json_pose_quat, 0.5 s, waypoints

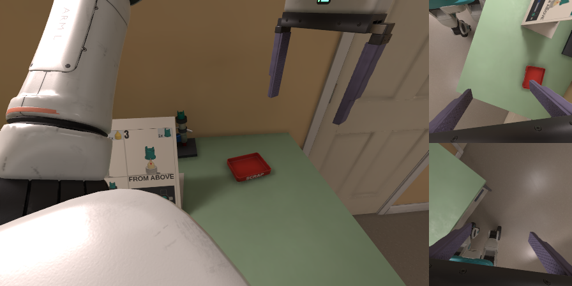R 410 -161 340, 0 0 -100, 0 -100 0, 128. L 448 249 370, 0 0 -100, -2 100 0, 128. Base. Head 55 36. Camera 120 71 517, 46 66 -59, 82 -57 0
{"right": {"position": [0.410, -0.161, 0.340], "rotation": [0.001, -1.000, 0.001, 0.000], "gripper": 0.128}, "left": {"position": [0.448, 0.249, 0.370], "rotation": [0.000, -0.011, 1.000, 0.000], "gripper": 0.128}, "base": [0.000, 0.000, 0.000], "head": [0.961, 0.629]}

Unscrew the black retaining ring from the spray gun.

{"right": {"position": [0.410, -0.160, 0.340]}, "left": {"position": [0.436, 0.353, 0.345], "rotation": [0.001, -0.103, 0.995, -0.001], "gripper": 0.063}, "head": [0.959, 0.629]}
